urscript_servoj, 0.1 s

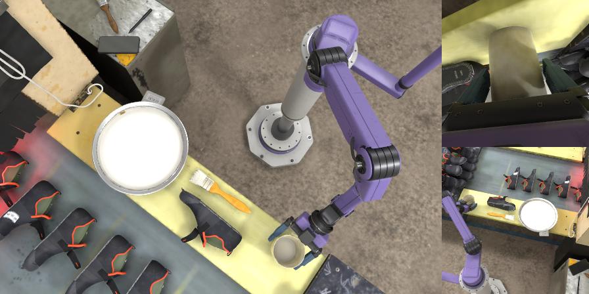R joints -13 -34 61 110 -116 52 170, 540 239 59, 82 -16 -55, 20 98 0, 94. Camera 598 60 1108, -18 -14 -97, -60 80 -1
servoj([-0.2212, -0.5911, 1.0651, 1.9138, -2.0305, 0.9135, 2.9698])
rq_move(0)

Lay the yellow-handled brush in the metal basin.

servoj([-0.2435, -0.6243, 0.9820, 2.0058, -1.9811, 0.9253, 2.9760])
